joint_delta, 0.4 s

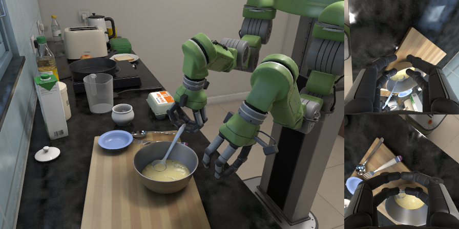R joints -40 57 43 11 53 -150 -27, 552 155 121, 5 -14 -99, -58 80 -15, 0, tips 18 -8 130, 18 5 130, -18 13 130, -18 -12 130. L joints 28 7 81 46 84 -157 -113, 558 378 133, 36 -10 -93, 89 33 31, 20, tips 18 18 147, 18 -18 147, -18 -18 147, -18 18 147. Torso joints 577. Camera 847 829 566, -30 -82 -48, -94 34 1

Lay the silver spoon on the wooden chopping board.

R503527482479511494498500t500502499i500498499m500497499r500503499 L500500501499500500500501t500500500i500500500m500500500r500500500
